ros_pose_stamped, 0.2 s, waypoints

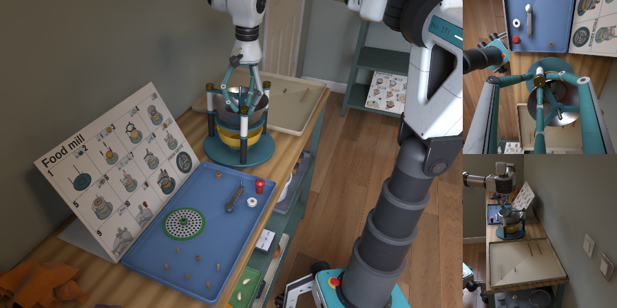R 421 -235 217, 0 0 -100, 49 -87 0, 33, tips 0 -23 200, 20 12 199, -20 12 199. Base. Camera 574 624 717, -11 -79 -61, -99 13 1
pose: {position: {x: 0.4213, y: -0.2345, z: 0.2172}, orientation: {x: -0.967, y: -0.254, z: 0.001, w: 0.001}}
gripper: {position: 0.0333}
thumb: {thumb_x: 0.0000, thumb_y: -0.0230, thumb_z: 0.1997}
index: {index_x: 0.0197, index_y: 0.0118, index_z: 0.1992}
middle: {middle_x: -0.0199, middle_y: 0.0117, middle_z: 0.1993}
base: {forward: 0.0000, left: 0.0000, turn_left: 0.000}

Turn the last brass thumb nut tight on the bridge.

pose: {position: {x: 0.4206, y: -0.2345, z: 0.2170}, orientation: {x: -0.829, y: -0.559, z: 0.002, w: 0.001}}
thumb: {thumb_x: 0.0000, thumb_y: -0.0229, thumb_z: 0.1998}
index: {index_x: 0.0198, index_y: 0.0118, index_z: 0.1991}
middle: {middle_x: -0.0200, middle_y: 0.0118, middle_z: 0.1992}
base: {forward: -0.0001, left: 0.0000, turn_left: 0.000}
